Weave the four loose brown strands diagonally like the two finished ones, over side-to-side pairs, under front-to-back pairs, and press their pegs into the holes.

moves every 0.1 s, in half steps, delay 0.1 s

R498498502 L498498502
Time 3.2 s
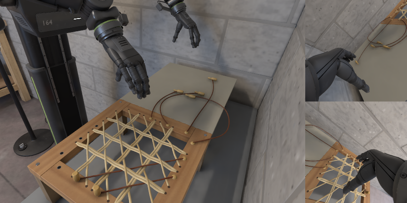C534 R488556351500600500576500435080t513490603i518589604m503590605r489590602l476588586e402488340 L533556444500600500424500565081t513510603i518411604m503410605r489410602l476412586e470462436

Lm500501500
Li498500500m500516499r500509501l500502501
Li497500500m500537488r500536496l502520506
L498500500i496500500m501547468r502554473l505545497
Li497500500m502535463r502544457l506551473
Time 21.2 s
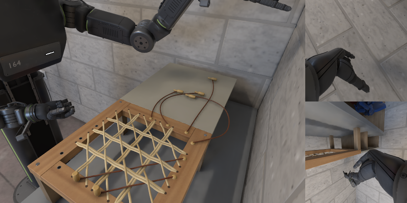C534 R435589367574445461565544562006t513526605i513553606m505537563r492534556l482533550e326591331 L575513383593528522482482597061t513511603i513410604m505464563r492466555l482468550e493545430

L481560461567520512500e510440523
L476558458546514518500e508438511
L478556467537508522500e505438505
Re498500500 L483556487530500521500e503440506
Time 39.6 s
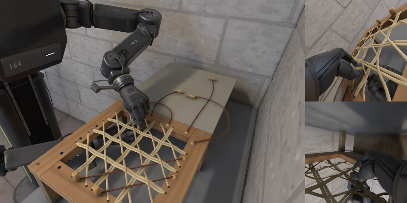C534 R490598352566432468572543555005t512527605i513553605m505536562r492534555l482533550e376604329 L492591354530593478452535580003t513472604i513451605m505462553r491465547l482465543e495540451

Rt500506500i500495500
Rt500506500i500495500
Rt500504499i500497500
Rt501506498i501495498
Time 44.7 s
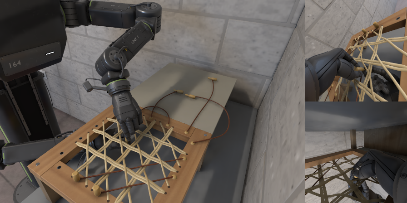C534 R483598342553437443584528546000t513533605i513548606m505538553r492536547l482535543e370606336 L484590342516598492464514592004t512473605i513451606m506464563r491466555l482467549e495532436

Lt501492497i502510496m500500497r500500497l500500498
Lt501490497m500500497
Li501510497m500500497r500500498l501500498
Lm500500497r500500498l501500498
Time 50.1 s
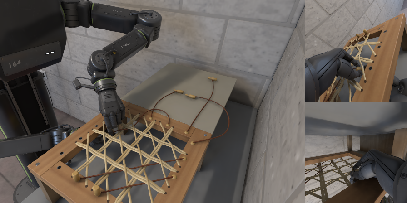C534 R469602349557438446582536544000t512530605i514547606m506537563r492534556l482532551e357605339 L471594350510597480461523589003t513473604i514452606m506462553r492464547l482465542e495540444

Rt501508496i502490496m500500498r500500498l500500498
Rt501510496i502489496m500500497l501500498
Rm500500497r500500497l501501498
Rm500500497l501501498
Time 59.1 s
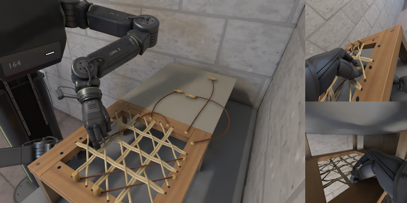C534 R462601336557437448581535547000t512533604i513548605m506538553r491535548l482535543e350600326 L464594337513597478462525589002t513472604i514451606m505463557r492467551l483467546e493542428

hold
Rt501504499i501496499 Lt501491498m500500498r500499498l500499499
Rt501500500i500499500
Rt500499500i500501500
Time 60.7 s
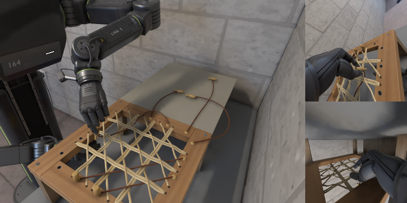C534 R462605336562442447578541547006t512526605i513553605m505536560r491534555l481533548e348600327 L465581339521597486485518597003t513472605i514451606m505462553r491465547l482465543e494527429

R498500500l500500501 L429488489519536480500
Rm500501501l500500501 L424492487519534480500
Rl500500501 L423492488519534480500
L431494488515532483500
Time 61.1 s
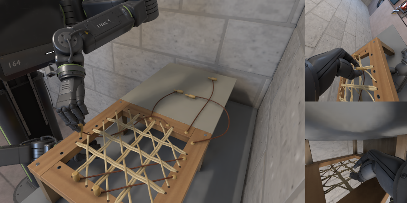C534 R462605335562443447578541547006t512526605i513553605m505536562r491534555l482533549e348600327 L454579337530595491506508600003t513472605i514451606m505462553r491464547l482465543e491519421

Rl501500501 L443496490512526486500
L467494488508518490500e478478467
L490492479e484480479
L511488470
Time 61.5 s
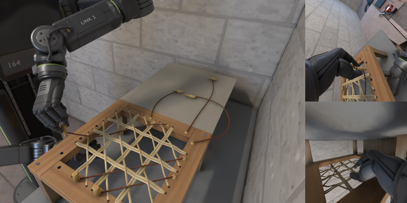C534 R462605335562443447578541547006t512526605i513553605m505536562r491534555l482533550e348600327 L446578335536593493521500598003t513472605i514451606m505462553r491464547l482465543e486514412

L528486462
L547486469
L564488484
L569494508
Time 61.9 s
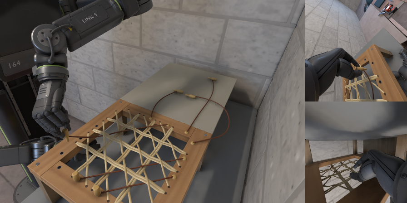C534 R462605335562443447578541547006t512526605i513553605m505536562r491534555l482533550e348600328 L451576329536593493521499598003t513472605i514451606m505462553r491464547l482465543e485513411

L555504535
L522516553
L483528562
L459534552e508518509
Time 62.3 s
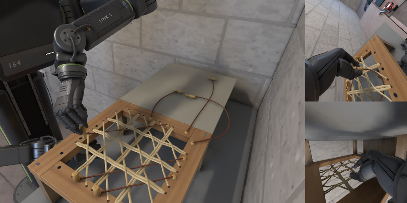C534 R462605336562443447578541547006t512526605i513553605m505536562r491534555l482533550e348600328 L458577334536593493521499598003t513472605i514451606m505462553r491464547l482465543e489513418

L459532534
L471524518
hold
hold
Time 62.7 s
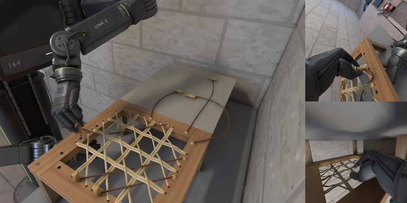C534 R462605335562443447578541547006t512526605i513553605m505536562r491534555l482533550e348600328 L453582340536593493521499598003t513472605i514451606m505462553r491464547l482465543e490516419

hold
hold
L496502503499500496500
L496504503499500492500
L496508503
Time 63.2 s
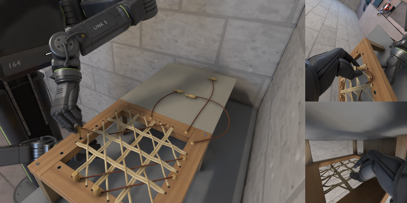C534 R462605336562443447578541547006t512526605i513553605m505536562r491534555l482533550e348600328 L452583340537593493521499598003t513472605i514451606m505462553r491464547l482465543e490517419

L498510500502500498500
L500508502504500511500
L502506502507500525500
L504502501506498535500
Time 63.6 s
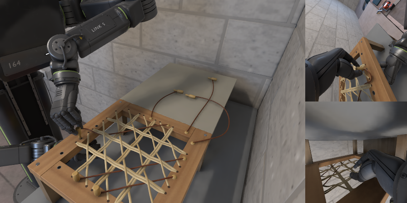C534 R462605335562443447578541547006t512526605i513553605m505536562r491534555l482533550e348600328 L452584340538592493521498598003t513472605i514451606m505462553r491464547l482465543e489518418

L506500501507498539500
L504498501505500530500
L502498500503500516500
hold
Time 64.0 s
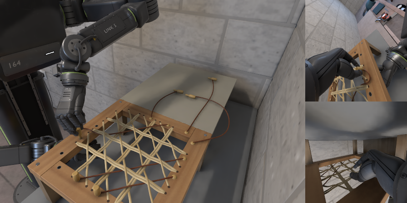C534 R462605336562443447578541547006t512526605i513553605m505536562r491534556l482533550e348600328 L452585340519598498521498598003t513472605i514451606m505462553r491464547l482465543e491519422

hold
hold
hold
L498502502t503483494i502517493r500500501
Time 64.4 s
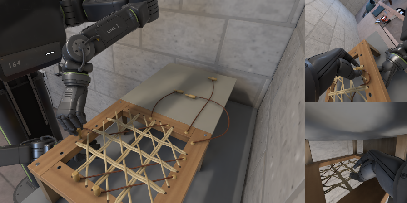C534 R462605336562443447578541547006t512526605i513553605m505536562r491534556l482533550e348600328 L452585340517599498521498598003t513472605i514451606m505462553r491464547l482465543e492520423

L498506502t504474488i504525487m500500501
L498510502t505471486i506528485
L498514502i506528485m500500499r500499500
L498514502m500500499
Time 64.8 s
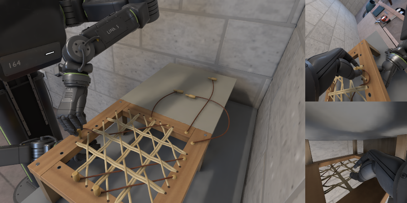C534 R462605336562443447578541547006t512526605i513553605m505536562r491534555l482533550e348600328 L452585340517599498521498598001t514471604i513452606m505462554r492465548l482465543e492520423

Lr500499499
hold
hold
L500508502
hold
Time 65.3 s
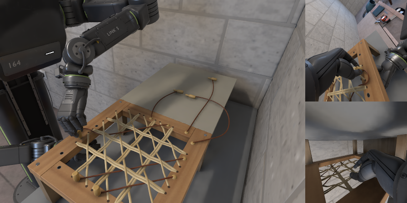C534 R462605336562443447578541547006t512526605i513553605m505536562r491534556l482533550e348600327 L452586340517598498521499598001t514471604i513452606m505462553r492464547l482465543e492521422

hold
hold
L498506502
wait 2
L498502502t502485495i503515494
L498496502t501500500i500501500
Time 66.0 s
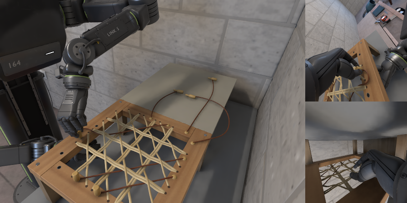C534 R462605336562443447578541547006t512526605i513553605m505536562r491534556l482533550e348600328 L452587340517598498521499598001t514471604i513452606m505462553r492464547l482465543e492521422

L498480502t500501500i500499500
L497464505t500501500i499499500
L497464505t500501499i500499499
Lt500502499i500498499
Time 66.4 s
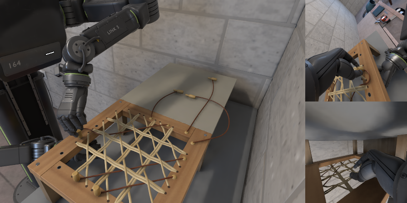C534 R462605335562443447578541547006t512526605i513553605m505536562r491534555l482533550e348600328 L452584340517599498521498598004t514473605i513449606m505462553r492464547l482465543e492520423

Lt499502500m500501503r500502502l500500502
Li499498500r500501502l500501503
Lm500501506r500502506l501502503
Lm500500504r500500504l500501504
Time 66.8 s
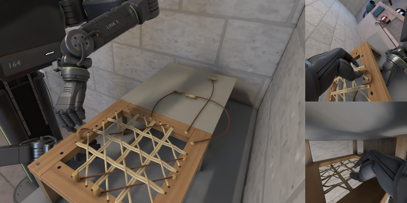C534 R462605336562443447578541547006t512526605i513553605m505536562r491534556l482533550e348600328 L452582340517599498521498598007t514474604i513447605m505463555r492465549l482466545e492518423

Lt499496500i500504500m500500506r500501506l500501504
L498498502
Lt500496500i501505500
Lt500496500i501505500
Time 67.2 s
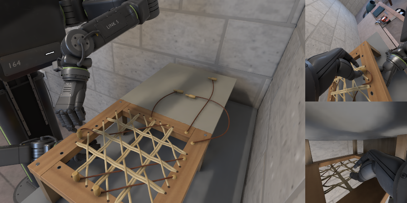C534 R462605336562443447578541547006t512526605i513553605m505536562r491534556l482533550e348600328 L452582340517599498521498598003t513472604i513449605m505464561r492466555l482467549e492518423

Lt500496500i501505500
Lt500496500i501505500
L498502500t500496500i500504499
L498506500t500496500
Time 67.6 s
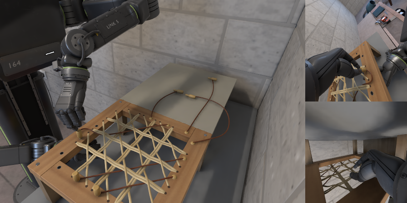C534 R462605336562443447578541547006t512526605i513553605m505536562r491534556l482533550e348600328 L452581340517599498521498598000t513468604i514455606m505463562r492466556l482468550e492518424

L498512502t500499499i500503499
L498520502t501493497i502509497m500500499r500500499
L498526502t500496498i501506498m500500497r500500497l501499498
L500528502
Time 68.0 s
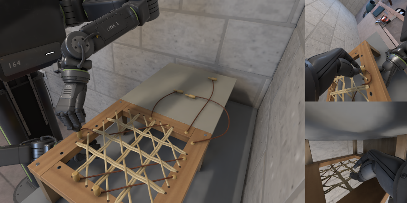C534 R462605336562443447578541547006t512526605i513553605m505536562r491534555l482533550e348600328 L452583340517599498521499598000t513466604i514457605m505463562r492466556l482468550e492519423

L503528504t501494498i501508497m500500497
L503524504r500499498l500500499
L503518504
hold
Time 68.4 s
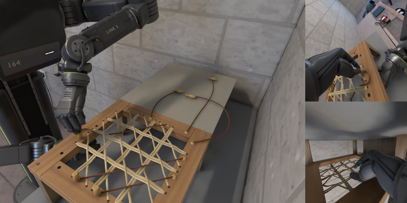C534 R462605336562443447578541547006t512526605i513553605m505536562r491534556l482533550e348600327 L452585340517598497521499598000t511465603i514456606m505463558r492466552l482467547e492521423

hold
R514500532498498500500 L500498502
R526500564498496500500 L503474504500500500500
R537500591496494501500 L515448514t502499499i500504498m500500501r500500501e501460526
R539498603496494501500 L532428529498502502500t501506501i499494500m500500503r500500502l500500501e503446552
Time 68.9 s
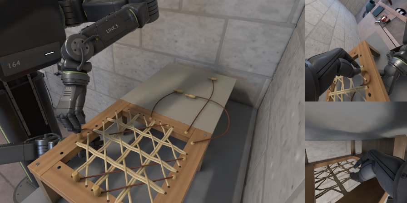C534 R465605341563443448577542548006t512526605i513553605m505536562r491534556l482533550e350602330 L452583340517599498521498598000t512465604i514457605m505463558r492465552l482467547e492520423

R540498605496492499500 L558438552498504502500t501510501i499488501m500500504
R539496601496492499500 L584464570500508502500i499489501r500500502l500500501
R536492585497492494500 L603486583500508502500t500506500l500500501
R528490566497494492500 L612496587501508504500l500500501
